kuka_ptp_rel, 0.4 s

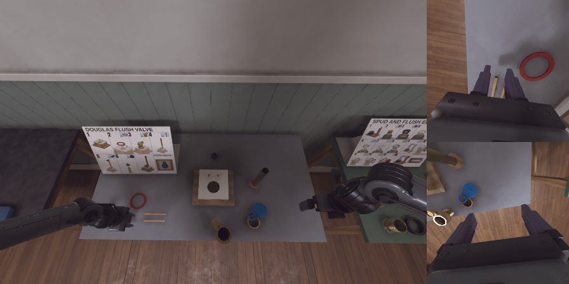R joints 90 79 -115 126 -69 -14 -45, 310 -378 288, 0 0 -100, -1 -100 0, 94. L joints 59 63 -122 95 -29 -14 25, 279 395 58, -1 -7 -100, 100 -1 -1, 31. Torso joints 787. Base. Head 0 62. Camera 224 0 961, 47 0 -88, 0 -100 0

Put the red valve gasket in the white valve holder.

R: PTP_REL {A1 -0.07, A2 0.03, A3 -0.05, A4 0.09, A5 0.05, A6 -0.06, A7 0.04}
L: PTP_REL {A1 0.53, A2 -6.11, A3 2.36, A4 -7.50, A5 -4.15, A6 -0.02, A7 1.86}
